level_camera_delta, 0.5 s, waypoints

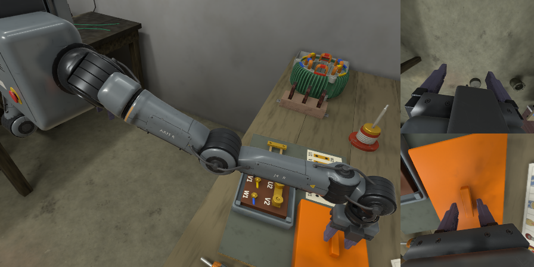R 414 652 310, 0 100 -1, 93 -1 -38, 44. L -468 781 1024, 0 100 0, 78 0 -62, 94. Base. Camera 1665, 3 66 75, 100 -4 0

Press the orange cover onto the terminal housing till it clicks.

R501523500500500500460 L500500500 B500500500
